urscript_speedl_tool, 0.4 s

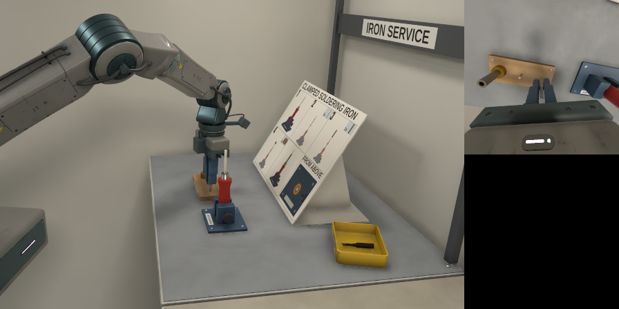R -41 452 1087, -1 100 0, 45 0 -89, 10. Camera 504, 1 33 94, 100 -3 0

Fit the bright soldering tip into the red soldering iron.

speedl(in_tool([-0.005, 0.019, -0.155, 0.00, 0.00, 0.02]), a=5)
rq_move(255)
